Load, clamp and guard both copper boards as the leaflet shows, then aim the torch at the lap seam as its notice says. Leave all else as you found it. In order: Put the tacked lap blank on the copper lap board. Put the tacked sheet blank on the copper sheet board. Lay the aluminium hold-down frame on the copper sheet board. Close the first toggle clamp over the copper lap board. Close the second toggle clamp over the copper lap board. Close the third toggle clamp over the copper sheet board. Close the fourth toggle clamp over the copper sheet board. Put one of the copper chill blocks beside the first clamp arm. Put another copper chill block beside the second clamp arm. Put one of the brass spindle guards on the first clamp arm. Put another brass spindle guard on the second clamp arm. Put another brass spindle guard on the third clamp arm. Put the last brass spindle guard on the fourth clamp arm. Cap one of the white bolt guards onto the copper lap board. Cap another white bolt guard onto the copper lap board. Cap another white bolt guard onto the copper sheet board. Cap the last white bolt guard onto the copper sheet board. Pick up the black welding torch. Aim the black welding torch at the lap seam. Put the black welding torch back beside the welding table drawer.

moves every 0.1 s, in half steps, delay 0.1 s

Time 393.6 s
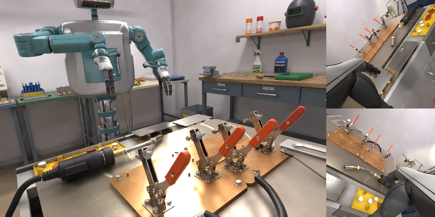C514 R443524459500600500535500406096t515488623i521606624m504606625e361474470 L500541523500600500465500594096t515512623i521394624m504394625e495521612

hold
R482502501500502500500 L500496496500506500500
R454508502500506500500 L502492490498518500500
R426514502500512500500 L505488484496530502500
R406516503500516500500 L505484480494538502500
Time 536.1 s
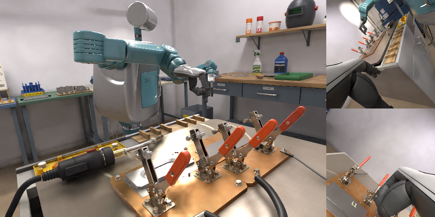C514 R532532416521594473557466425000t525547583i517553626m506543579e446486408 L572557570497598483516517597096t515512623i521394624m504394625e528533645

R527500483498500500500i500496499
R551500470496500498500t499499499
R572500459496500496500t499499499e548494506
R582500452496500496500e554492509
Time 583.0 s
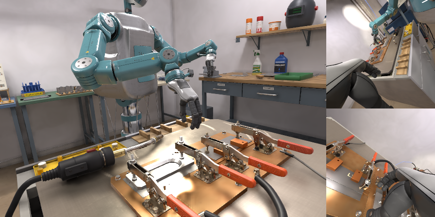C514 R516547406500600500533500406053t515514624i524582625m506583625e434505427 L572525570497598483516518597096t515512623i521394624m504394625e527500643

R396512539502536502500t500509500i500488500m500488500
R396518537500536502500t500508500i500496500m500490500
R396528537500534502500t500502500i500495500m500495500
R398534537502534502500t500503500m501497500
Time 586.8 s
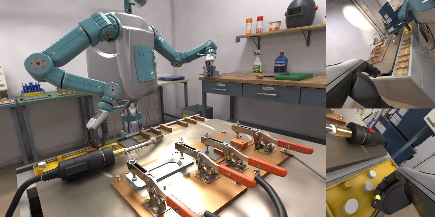C514 R432576436500600500439500421009t516534625i524558625m507557626e382499448 L572525570497598483516518597096t515512623i521394624m504394625e527500643

R502494500
R506470498e501486486
R518446497500496500500e503480476
R552450495500486500500e525504471
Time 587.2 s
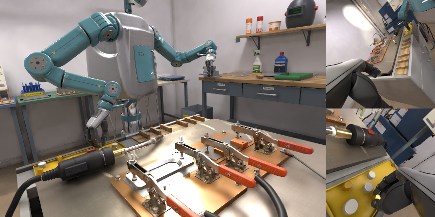C514 R432575436500600500439500421008t516534624i524557625m507557626e382497447 L572525570497598483516518597096t515512623i521394624m504394625e527500643

R585464490500476500500i499497499m500495498e549530470
R603472487500470500500t500508498e565542471
R607474487500470500500e571542473
R607476487500470500500e575538478
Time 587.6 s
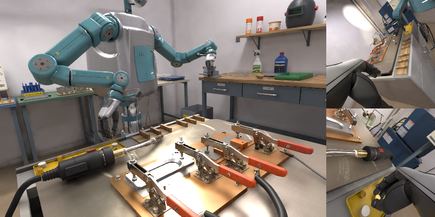C514 R448565434500600500452500412008t516534625i524557625m507557626e392502441 L572525570497598483516518597096t515512623i521394624m504394625e527500643

R605476487500470500500m499494498
R605472487500470498500i499496499
R605470487500470498500t500509497
R603468489500470500500
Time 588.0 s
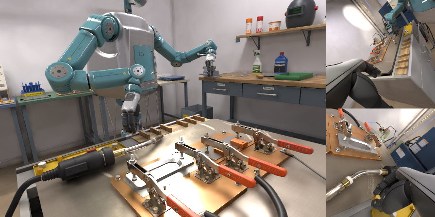C514 R471559432500600500473500404008t516534625i524557625m506557626e408509437 L572525570497598483516517597096t515512623i521394624m504394625e527500643

R603464489500468498500
R603462489502468498500e575500482
R601462487502470498500e577496482
R601462487500470498500e577496488
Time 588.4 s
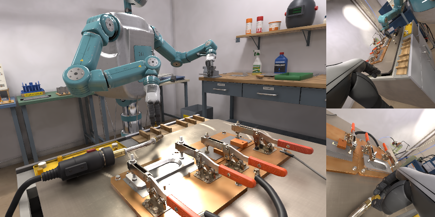C514 R491553429500600500493500400008t516534624i524557625m506557626e425512434 L572525570497598483516517597096t515512623i521394624m504394625e527500643

R603464489500470498500e574492494
R605470489500470498500e574490498
R605478487500470498500e572488499
R607488487500470500500
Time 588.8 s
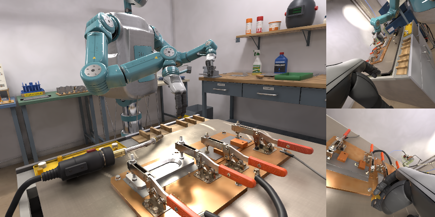C514 R516544426500600500518500402008t516534624i524557625m506557626e442511432 L572525570497598483516518597096t515512623i521394624m504394625e527500643

R609494487500470498500
R607498487500470498500
R607498487500470498500
R607498487500470498500
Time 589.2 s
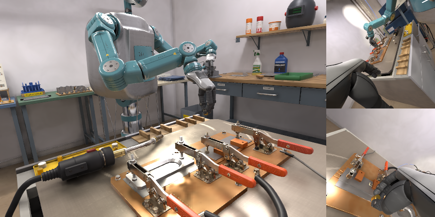C514 R539542424499600500539501408008t516534624i524557625m506557626e458508434 L572525570497598483516517597096t515512623i521394624m504394625e527500643

R603500487500470498500
R585500490500476498500
R560500493500484498500
R530502497500492496500
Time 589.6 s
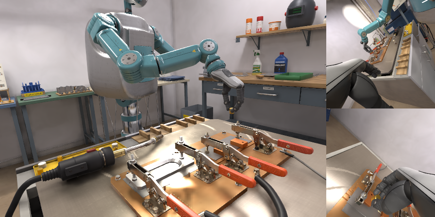C514 R560542421499600500557501418008t516534624i524557625m506557626e473502438 L572525570497598483516517597096t515512623i521394624m504394625e527500643

hold
hold
hold
hold
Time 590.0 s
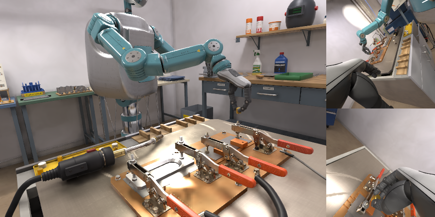C514 R564542421500600500560500420008t516534624i524557625m506557626e476501439 L572525570497598483516518597096t515512623i521394624m504394625e527500643

R500500500
R500510500
R500528502e498502502
R500536502
R498528500
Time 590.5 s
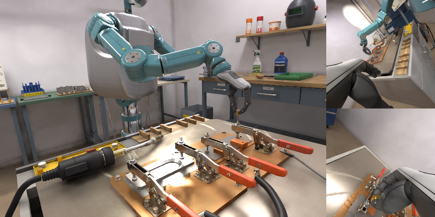C514 R564545421500600500560500420008t516534624i524557625m506557626e475502440 L572525570497598483516518597096t515512623i521394624m504394625e527500643

R500522502
R500520500
R500516500m500493497
hold
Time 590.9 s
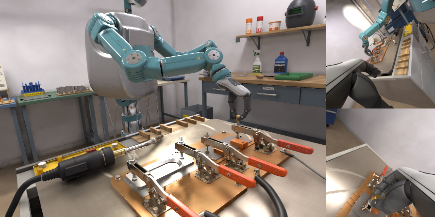C514 R564550421500600500560500420007t516535624i524557625m506556626e475503441 L572525570497598483516518597096t515512623i521394624m504394625e527500643

hold
hold
hold
R498500500
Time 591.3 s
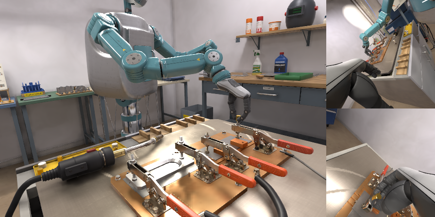C514 R564550421500600500560500420007t515534624i524557626m507555625e475503441 L572525570497598483516518597096t515512623i521394624m504394625e527500643

hold
R496498500
hold
R498500498
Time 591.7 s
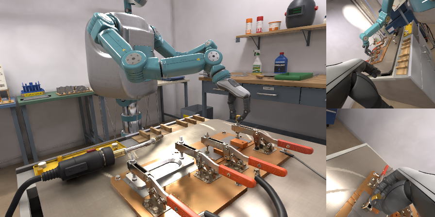C514 R564550421500600500560500420007t515535624i524557626m507555625e475503441 L572525570497598483516518597096t515512623i521394624m504394625e527500643

R500502498
R500504500
Rm499496498
R500504500
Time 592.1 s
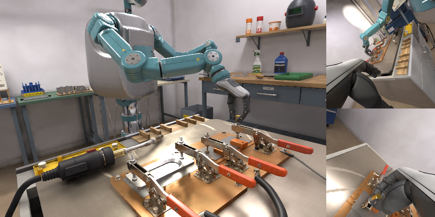C514 R563550421500600500560500420007t515534624i524557626m507555625e474503441 L572525570497598483516518597096t515512623i521394624m504394625e527500643

R500506500
hold
R500500500
hold
